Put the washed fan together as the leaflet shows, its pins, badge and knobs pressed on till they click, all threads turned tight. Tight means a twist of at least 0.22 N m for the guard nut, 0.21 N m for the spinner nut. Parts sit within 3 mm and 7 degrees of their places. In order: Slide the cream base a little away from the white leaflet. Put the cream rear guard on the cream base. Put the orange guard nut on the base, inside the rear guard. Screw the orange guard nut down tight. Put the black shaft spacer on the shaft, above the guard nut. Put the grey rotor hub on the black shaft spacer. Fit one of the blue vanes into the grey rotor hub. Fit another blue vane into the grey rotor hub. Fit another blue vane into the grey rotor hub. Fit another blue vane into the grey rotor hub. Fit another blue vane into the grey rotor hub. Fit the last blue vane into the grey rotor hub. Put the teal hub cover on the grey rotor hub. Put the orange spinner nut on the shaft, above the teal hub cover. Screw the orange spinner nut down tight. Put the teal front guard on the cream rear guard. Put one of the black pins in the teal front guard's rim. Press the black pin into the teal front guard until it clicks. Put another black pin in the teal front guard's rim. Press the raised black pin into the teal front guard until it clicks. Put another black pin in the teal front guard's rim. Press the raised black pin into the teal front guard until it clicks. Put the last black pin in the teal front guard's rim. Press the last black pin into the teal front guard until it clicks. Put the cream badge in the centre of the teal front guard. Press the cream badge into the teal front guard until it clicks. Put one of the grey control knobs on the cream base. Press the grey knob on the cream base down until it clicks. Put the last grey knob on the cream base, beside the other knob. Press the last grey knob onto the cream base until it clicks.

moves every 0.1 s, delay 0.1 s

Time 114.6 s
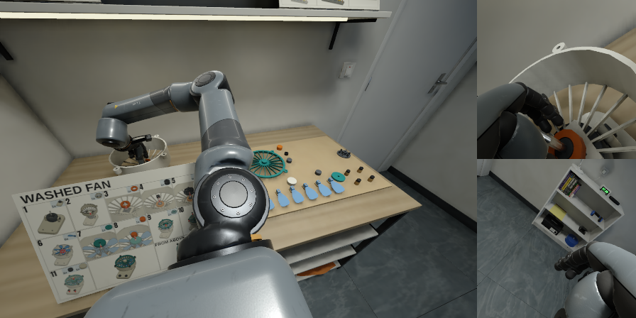C540 R609571188499600500597501525096t517487622i529606623m506607625r482607621e531531109 L396609381500600500542500409057t517493623i527420625m506419625r487460565e483533353 E576540

L500468499t500495500i500501500
L500462500t500496500
L500466500
L501475501
R499500500 L500487501
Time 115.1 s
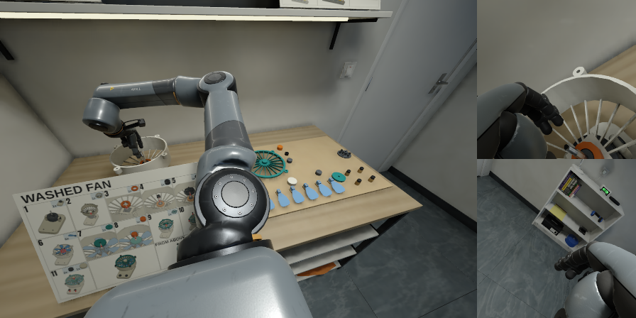C540 R609571188499600500597501525096t517487622i529606623m506607625r482607621e531531109 L396593381500600500542500409050t517487623i527420625m506420624r487460567e487533354 E576540

L500495500
hold
L500500500
hold
Lt500503501i501496501m500504498
Lt500511501i501488501m500520488
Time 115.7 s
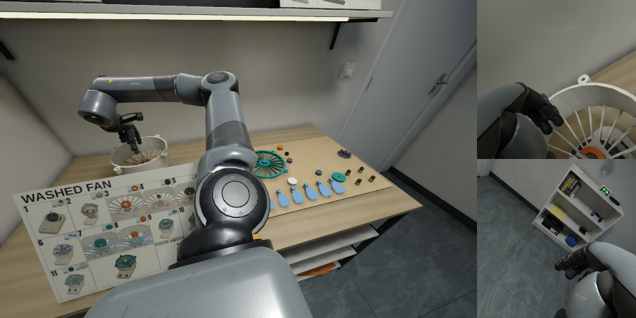C540 R609571188499600500597501525096t517487622i529606623m506607625r482607621e531532108 L396591381500600500542500409050t517487623i527420625m506420624r487460567e488533354 E576540

Lt500519500i502482500m500533470
Lt500522498i502482499m500529462
Lt500516497i501486498m500515468
Lm500504480
hold
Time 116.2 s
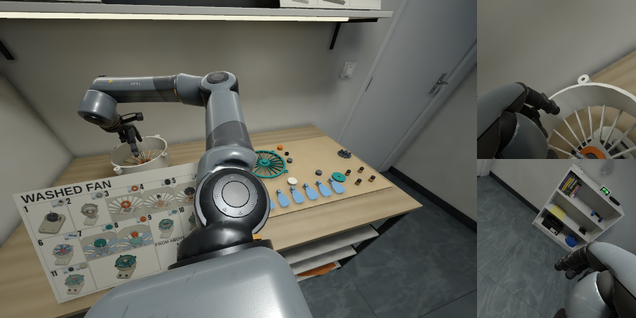C540 R609571188499600500597501525096t517487622i529606623m506607625r482607621e531532108 L396591381500600500542500409069t517512622i529396624m506456582r487460567e488533354 E576540

Lm500500495
L501499500t500494502i500502501m500500498
L507494501t500488502i499508501
L516488504t500486502i499511501
L532488508500501500500i499512500
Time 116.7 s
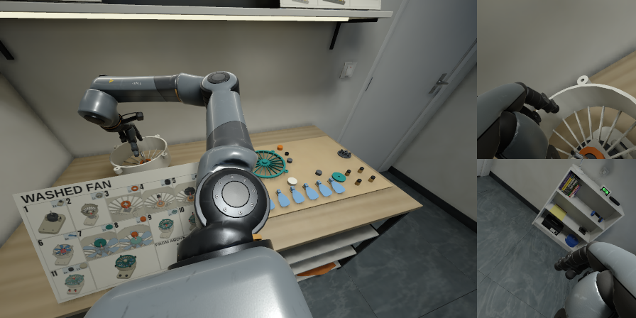C540 R609571188499600500597501525096t517487622i529606623m506607625r482607621e531532108 L398589382500600500542500409060t517506623i528401625m506456575r487460567e492533354 E576540

L547492512500502500500t500494500i499511494
L556496515500505500500i499511489
L560500516500507500500t500499496i499512485
L561503515499509500500t500494492i499510490
L561504515499511499500t500489485i499510495
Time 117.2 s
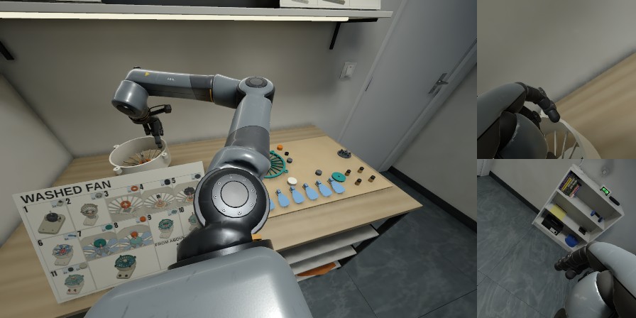C540 R609571188499600500597501525096t517487622i529606623m506607625r482607621e531532108 L425587389499600501535501406040t517496623i527422612m506456575r487460567e518536352 E576540

L561505516500513499500t500490486i500503498
L561506516500514499500t500491491i500505499
L560507516500514500500t500494498i500501499
L560508516500514500500t500499500i499505499m500500499r500500499
L560509515499514499500t500499499i500501500m500500501r500499500
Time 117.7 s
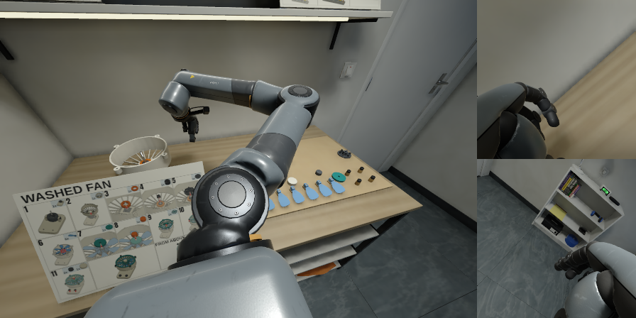C540 R609571188499600500597501525096t517487622i529606623m506607625r482607621e531532108 L458590398499600501511501401022t517481608i526429608m506456575r487460567e539539341 E576540

L560510516499514499500t500496499m500500501
L560510516500514500500t500499499i500500501m500500501r500500501
L560511516500514500500t500496499i499504499m500500498r500500499
L559512515500514499500t500499500i500500501m500500499r500501500
L560512516500514499500t500497500i500502499m500500499r500500499
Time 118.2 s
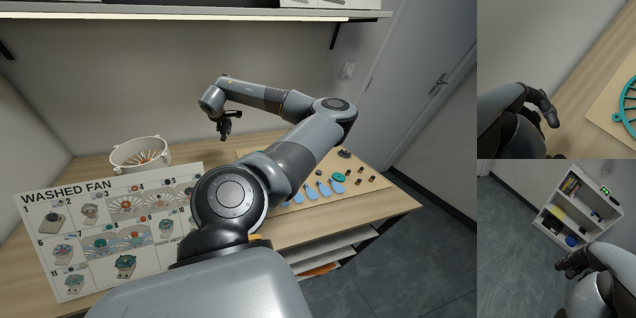C540 R609571188499600500597501525096t517487622i529606623m506607625r482607621e531532108 L491596406500600500485500401017t517478607i526433608m506456574r487460566e552542330 E576540

L559513515500513500500t500499501i500498501m500500501r500500501e513503483
L559514515500514500500i500498500
L560515515500514499500
L559516516501514500500
L559518516501514500500
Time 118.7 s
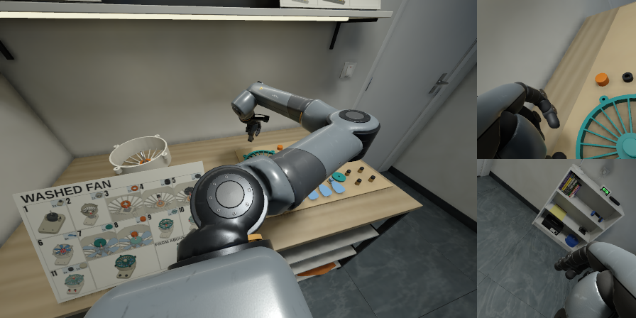C540 R609571188499600500597501525096t517487622i529606623m506607625r482607621e531532109 L523603415500600499460499408017t517477608i526430609m506456575r487460567e557546323 E576540

L558519515500513500500e502511497
L557521515500511499500e500511502
L555523514501509499500e500513501
L549527513501507500500e498518502
L542529511501504500500e497518503
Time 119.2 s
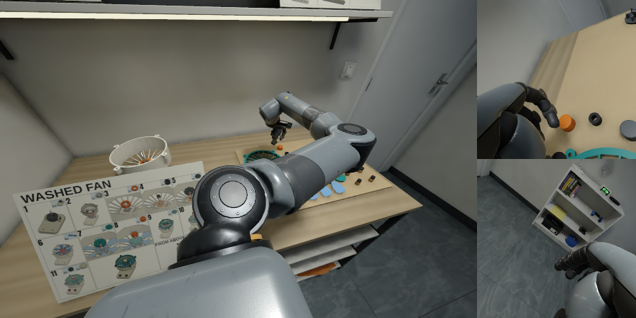C540 R609571188499600500597501525096t517487622i529606623m506607625r482607621e531531108 L554615423500600499441499419017t517477608i526430609m506456575r487460567e557554323 E576540

R500500500 L528527507501502499500
L514521504
L504511502
hold
L500500500500500500500
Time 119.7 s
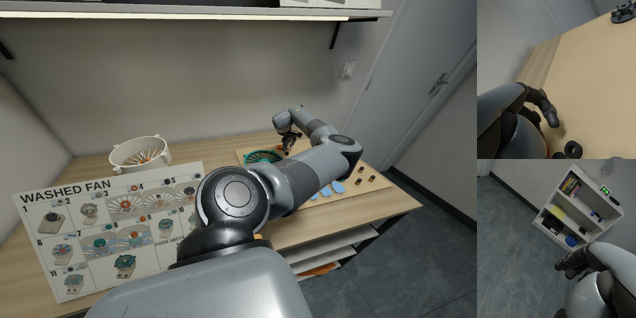C540 R609571188499600500597501525096t517487622i529606623m506607625r482607621e531532108 L565626426500600500439500421017t517477608i526430609m506456575r487460567e556559324 E576540

hold
hold
L499510499
L500520498
L501523498
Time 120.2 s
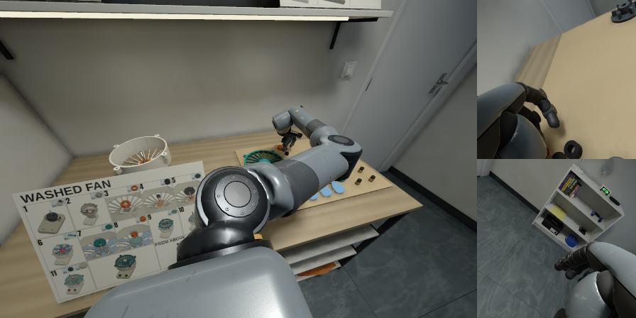C540 R609571188499600500597501525096t517487622i529606623m506607625r482607621e531532109 L565629425500600500439500421017t517477608i526430609m506456575r487460567e556561325 E576540

L501519500
L499511500
hold
hold
Lt500497500i500503500
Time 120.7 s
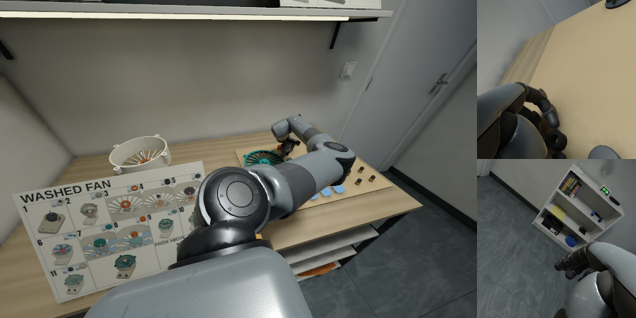C540 R609571188499600500597501525096t517487622i529606623m506607625r482607621e531532109 L565635425500600500439500421017t517477608i526430609m506456575r487460567e555564325 E576540

Lt500495500i500505500
hold
Li500505500
Li500505500
Lt500499500i500505500
Lt500501499i500501499r500500499
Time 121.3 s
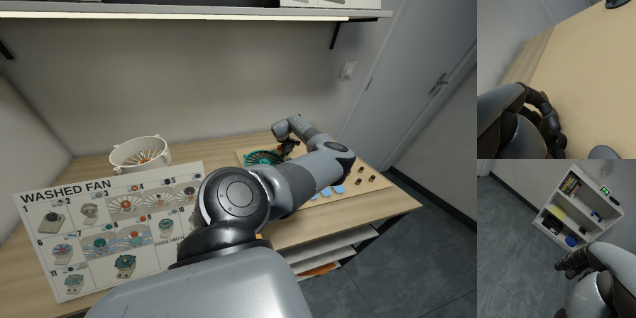C540 R609571188499600500597501525096t517487622i529606623m506607625r482607621e531532108 L565635425500600500439500421009t517472608i525437609m506456575r487460567e555564325 E576540

Lt500499498i500501498m500500497r500500497
hold
Lt501496499i500503499m500500497r500500497
Lm500500497r500500497
Lm500500497r500500497
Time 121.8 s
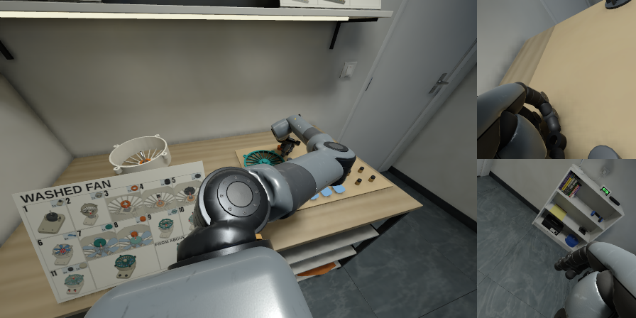C540 R609571188499600500597501525096t517487622i529606623m506607625r482607621e531532108 L565635425500600500439500421008t517472607i525438608m506456572r487460564e555564325 E576540

Li500503499m500500497r500500497
L500498500i500504499m500500497r500500497
L498490500t500497499m500500497r500499498
L495481499m500500497r500499498e503486499
L484470495
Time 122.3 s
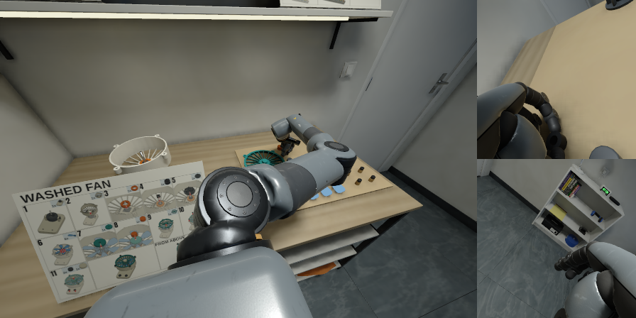C540 R609571188499600500597501525096t517487622i529606623m506607625r482607621e531531108 L564632425500600500439500421007t517471607i525439609m506456567r487459559e555561324 E576540

L471463492500499500500
L457463488500495500500
L449467486499492500500e505478495
L443472485499488500500e503481498
L441477485499484500500e501485499
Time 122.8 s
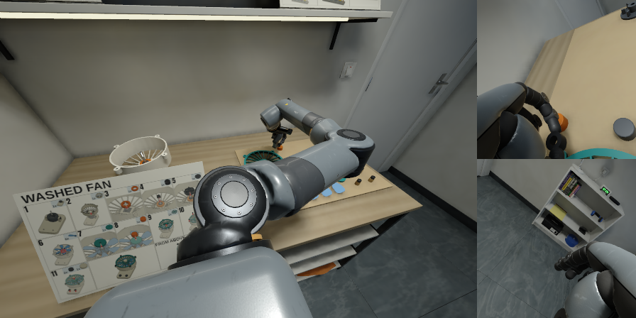C540 R609571188499600500597501525096t517487622i529606623m506607625r482607621e531532109 L544614420500600501446501416007t517471607i525439609m506456566r487459558e558550321 E576540

L440481484499481500500e500489500
L439482484499480500500e499491501
L439485484499480501500e496493506
L439485484499480500500e494493509
L439487484499479500500e493494510
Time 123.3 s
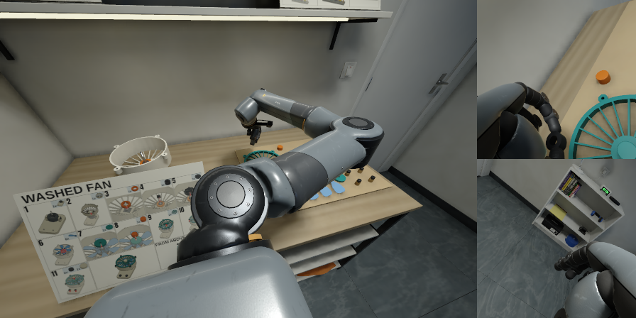C540 R609571188499600500597501525096t517487622i529606623m506607625r482607621e531532109 L512605411501600500479500402007t517471607i525439609m506456566r487459558e557546323 E576540

L439488484499479500500e490496514
L439488484499480501500e488497516
L438488484499480501500
L440490484500480500500
L439490484500480500500
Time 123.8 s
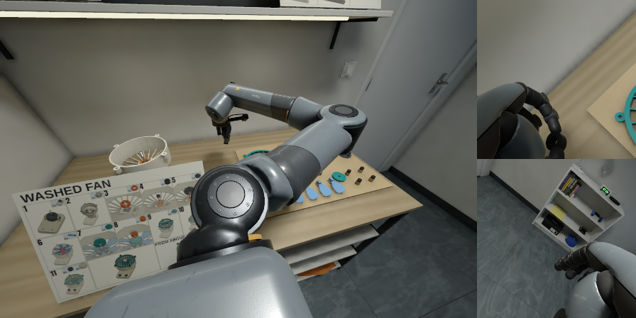C540 R609570188499600500597501525096t517487622i529606623m506607625r482607621e531532109 L479597402501600500517499401007t517471607i525439609m506456566r487459558e550543332 E576540

L439490485500479500500
L438490484499479500500
L439491484500480500500
L438491484500480501500
L439492484500482501500e464496522
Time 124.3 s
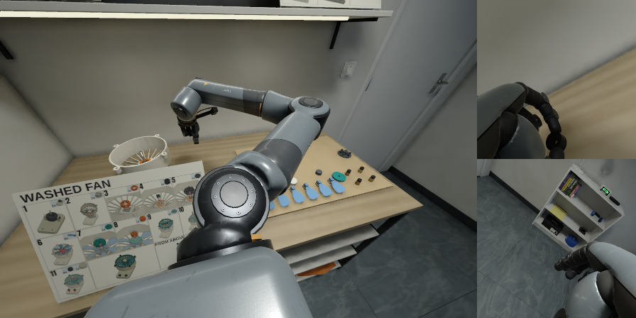C540 R609570188499600500597501525096t517487622i529606623m506607625r482607621e531532108 L445592393502600500553499415007t517471607i525439609m506456566r487459558e534543345 E576540

L438493484500484500500
L437495484500487500500
L437497483500491501500
L441501484500496501500
L446505486
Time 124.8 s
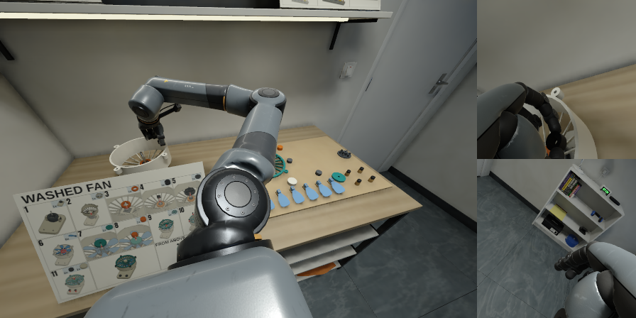C540 R609571188499600500597501525096t517487622i529606623m506607625r482607621e531532108 L412590384502600500571499430007t517471607i525439609m506456566r487459558e509540355 E576540

L461509490
L476512495
L490509498
hold
hold
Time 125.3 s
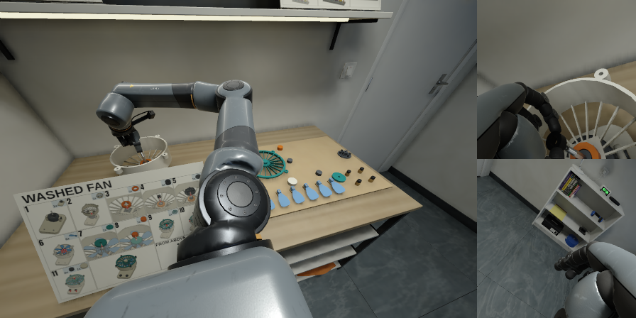C540 R609571188499600500597501525096t517487622i529606623m506607625r482607621e531532108 L397594380502600500571499430007t517471607i525439609m506456566r487459558e496538356 E576540

hold
L501504501500499500500
L501509501
L501511500
L500511500
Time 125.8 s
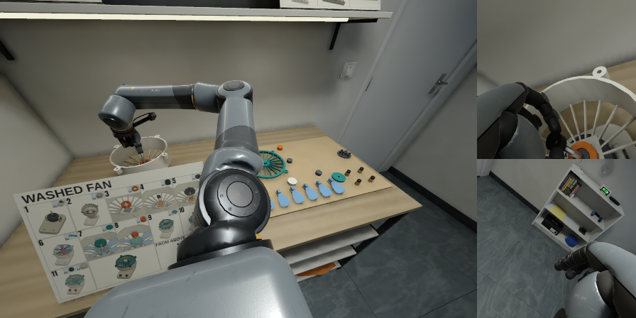C540 R609571188499600500597501525096t517487622i529606623m506607625r482607621e531532108 L397597381502600500572499431007t517471607i525439609m506456566r487459558e497538356 E576540

L500514500
L500518500
L500523500
L500524500
L500521500
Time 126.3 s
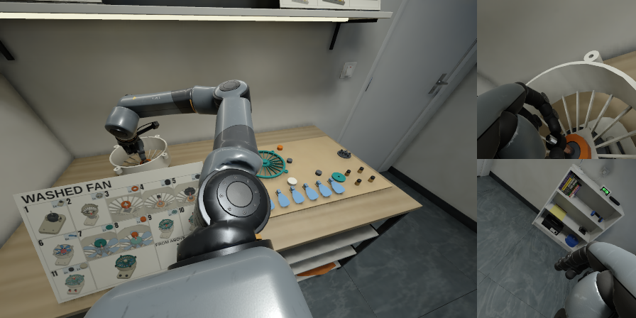C540 R609571188499600500597501525096t517487622i529606623m506607625r482607621e531532108 L397606381502600500572499431007t517471607i525439609m506456566r487459558e494538356 E576540

L500515500
L500508500
hold
Lt502497499r500499500
hold
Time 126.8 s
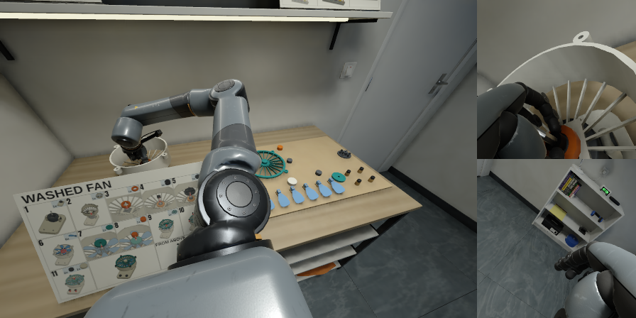C540 R609571188499600500597501525096t517487622i529606623m506607625r482607621e531532109 L397612381502600500572499431007t517471607i525439609m506456566r487459558e493538356 E576540

Lt501498500
Lt500499500i500501500
Lt499500500i500499500r500501500
Lt499501500
Lt500503500i500498500
Li500498500
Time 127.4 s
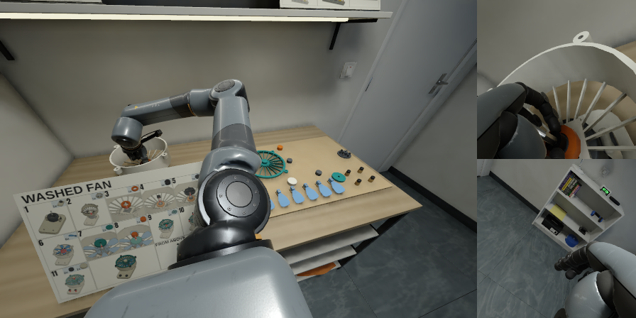C540 R609571188499600500597501525096t517487622i529606623m506607625r482607621e531532108 L397612381502600500572499431009t517472608i525438609m506456566r487459558e493538356 E576540

L500500500
Lt500500499i500498500m500500503r500501503
L500498500t500499500i500498500m500500506r500501505
L500490500m500500506r500501506
L501480500t500502500i500496500m500500505r500500505
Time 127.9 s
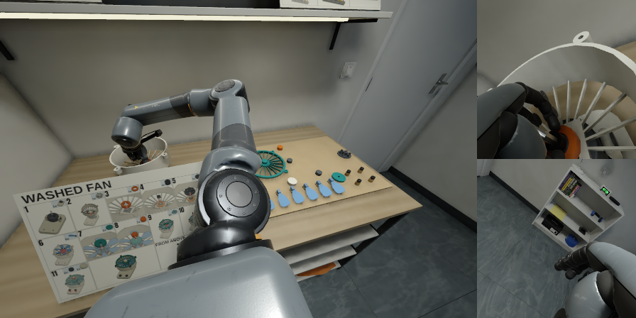C540 R609571188499600500597501525096t517487622i529606623m506607625r482607621e531532108 L397610381502600500572499431012t517474607i526434609m506456571r487460563e494538356 E576540

L508469503t500504500i500495500m500500504
L518462506r500500502
L535463511
L549469513
L557480514
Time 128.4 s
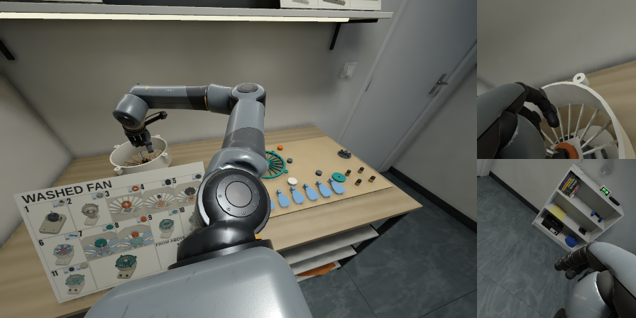C540 R609571188499600500597501525096t517487622i529606623m506607625r482607621e531532108 L411592385501600501572499431018t517478607i526430609m506456575r487460566e511540354 E576540

L561489514
L563497514499500499500
L563501513
L563505512499502500500
L564507511499504500500
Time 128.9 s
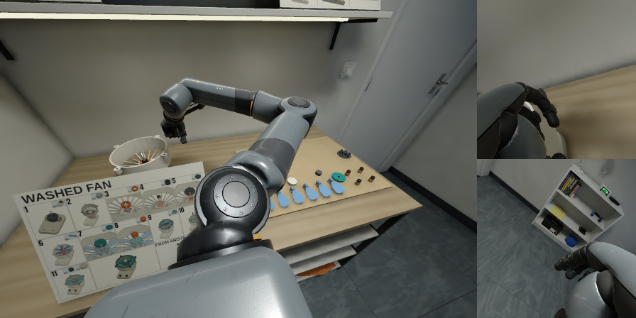C540 R609571188499600500597501525096t517487622i529606623m506607625r482607621e531532108 L444591392501600500571499430018t517478607i526429609m506456575r487460566e540546342 E576540

L563508511500506499500
L562509511500509499500
L562511510500512500500
L562512510500514500500
L562512509500515500500e521502466
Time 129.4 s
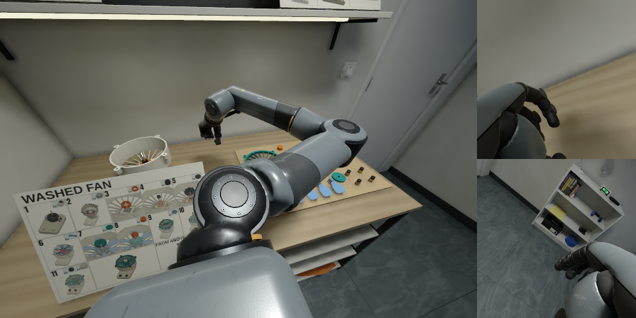C540 R609571188499600500597501525096t517487622i529606623m506607625r482607621e531532108 L478596398501600500558500418018t517478607i526429609m506456575r487460566e557551323 E576540

L561512509500515500500
L561513509500514500500
L561513509500514500500
L561514508500514500500
L562514508500514500500e507504477
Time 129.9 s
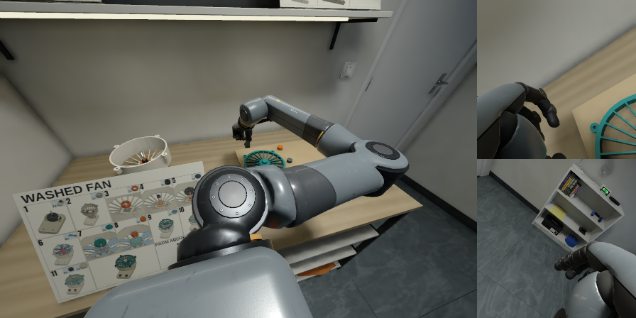C540 R609571188499600500597501525096t517487622i529606623m506607625r482607621e531532108 L511603403500600500534500406018t517478607i526429609m506456575r487460566e565555307 E576540

L562514507500515500500e505503481
L561513507500514499500e504504484
L562514507500514499500e502508488
L562514507501514500500e501508491
R500500500 L561515507501512500500e501507492
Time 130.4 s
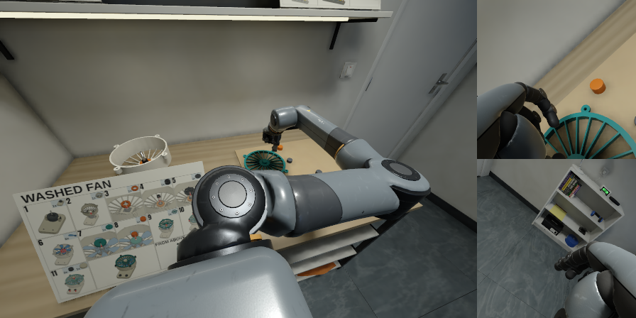C540 R609571188499600500597501525096t517487622i529606623m506607625r482607621e531532108 L545611407500600500508500400018t517478607i526429609m506456575r487460566e567558298 E576540

L562515506500510500500
L561514506500506500500
L561514506501503499500
L557514506
L551513505e496510509
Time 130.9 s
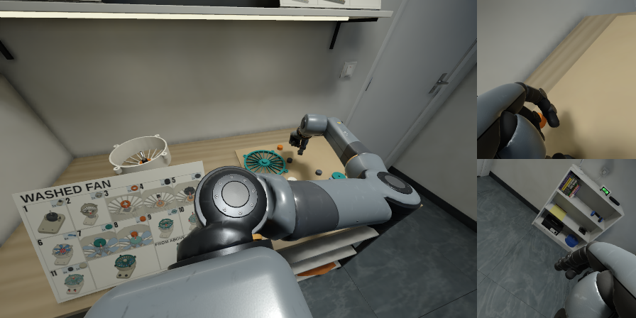C540 R609571188499600500597501525096t517487622i529606623m506607625r482607621e531532108 L578618410500600500497500400018t517478607i526429609m506456575r487460566e566565299 E576540

L539511504
L525509503
L511506502500500500500
L503501501
hold
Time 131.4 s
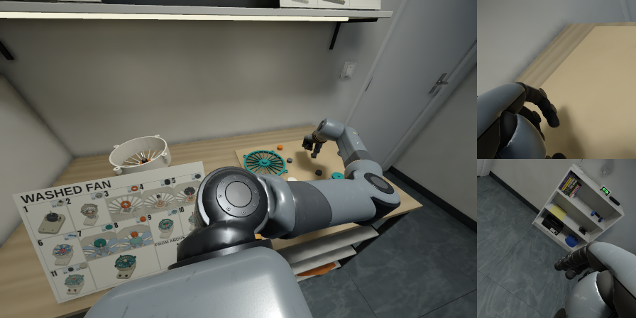C540 R609571188499600500597501525096t517487622i529606623m506607625r482607621e531532108 L590623411500600500497500400018t517478607i526429609m506456575r487460566e564568302 E576540

hold
hold
B501500500
B507500500
B519500501
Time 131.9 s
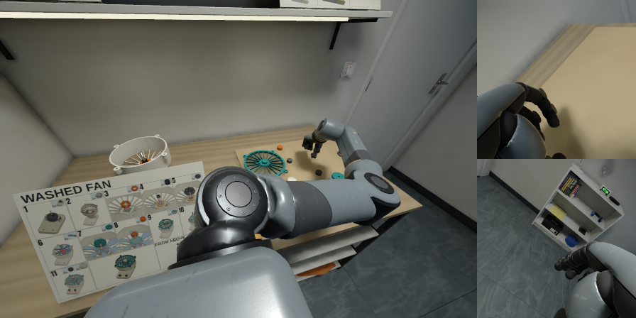C540 R609571188500600500597500525096t517487622i529606623m506607625r482607621e532532109 L590622411500600500497500400018t517478607i526429609m506456575r487460566e565568302 E576540

L502501501 B533500502
B546500504
B554500504
B560500504
B561500504
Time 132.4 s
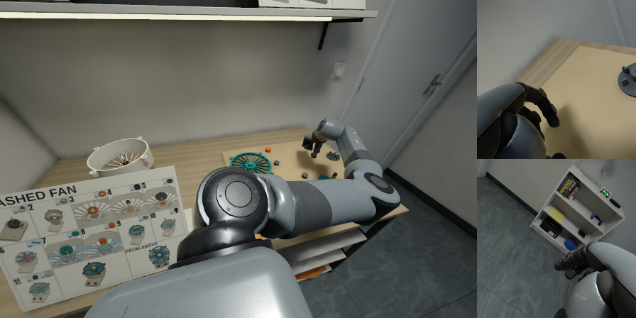C540 R609571188499600500597501525096t517487622i529606623m506607625r482607621e531532108 L590623411500600500497500400018t517478607i526429609m506456575r487460566e564568302 E576540

B560501504
B555501504
B546500502
B534500499
B521500500
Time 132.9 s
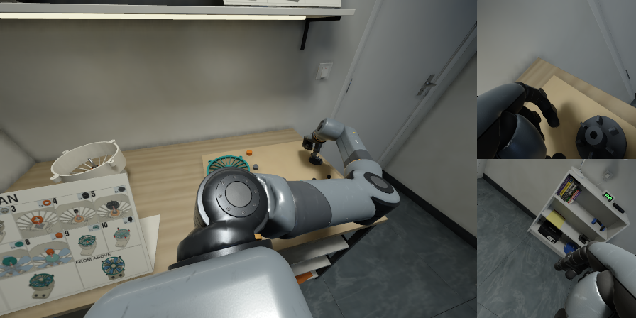C540 R609571188499600500597501525096t517487622i529606623m506607625r482607621e530531108 L590623411500600500497500400018t517478607i526429609m506456575r487460566e563568302 E576540

hold
hold
hold
hold
hold
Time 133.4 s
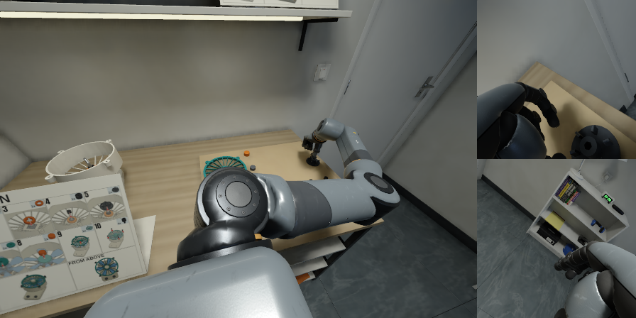C540 R609571188499600500597500525096t517487622i529606623m506607625r482607621e532532108 L590622411500600500497500400018t517478607i526429609m506456575r487460566e565568303 E576540

hold
hold
hold
hold
hold
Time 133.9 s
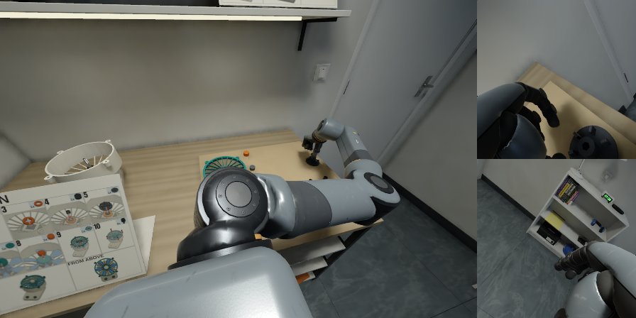C540 R609571188499600500597501525096t517487622i529606623m506607625r482607621e531532108 L590623411500600500497500400018t517478607i526429609m506456575r487460566e564568303 E576540

L506507498500501500500
L510514497500502500500
L511519496
L509521497500501500500
L506520498
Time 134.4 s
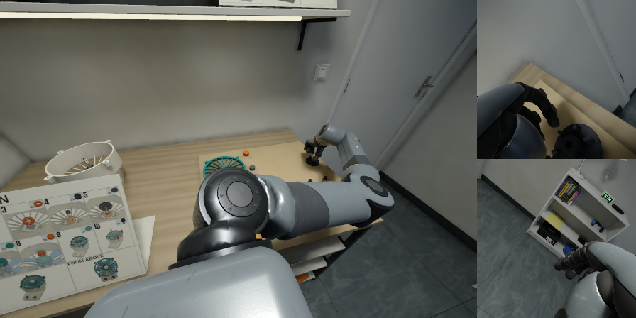C540 R609571188499600500597501525096t517487622i529606623m506607625r482607621e531532108 L594630410500600500495500400018t517478607i526429609m506456575r487460566e563572303 E576540

L502515499
L500508500
hold
hold
Lt501497500i500503500
Lt500495500i499505500
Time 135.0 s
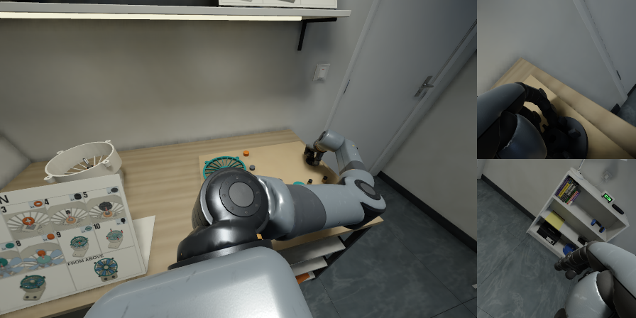C540 R609571188499600500597501525096t517487622i529606623m506607625r482607621e531532108 L595634409500600500495500400017t517477607i526430609m506456575r487460566e562574304 E576540

hold
Lt500497500i500505500
Li499505500
Lt500503500i500501500
Lt501500499i500502499m500500499r500500499
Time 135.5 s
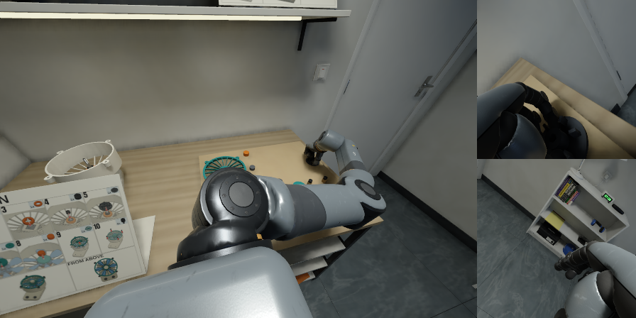C540 R609571188499600500597501525096t517487622i529606623m506607625r482607621e531532108 L595634409500600500495500400011t517474608i525436609m506456575r487460566e562574304 E576540

Lt501496498i500503497m500500497r500500497
Lt501494498i500504498
Lt500494498i499505498m500500497r500500497
Lm500500497r500500497
Li500506498m500500497
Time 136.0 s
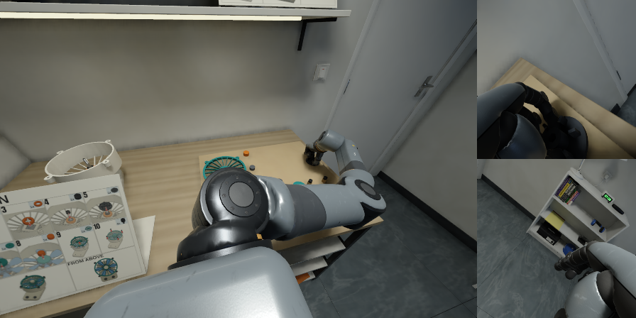C540 R609571188499600500597501525096t517487622i529606623m506607625r482607621e531532108 L595634409500600500495500400009t517472607i525436608m506456571r487460562e562574304 E576540

Lt501495499m500500497r500500497
L500498500m500500497
L498490501m500500497r500499497
L493480503
L483469505m500500497r500499498e506482497
